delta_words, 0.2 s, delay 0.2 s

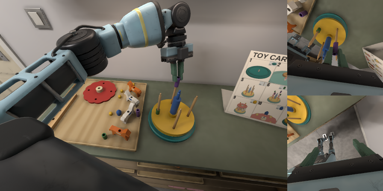R 304 126 6, 0 100 0, 92 0 -39, 110. L 138 288 379, 15 92 -35, 92 0 40, 16. Base. Head 23 46. Camera 490, 0 72 70, 100 0 0

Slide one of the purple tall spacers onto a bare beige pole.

R right 0 L down 38 away 1 close 8
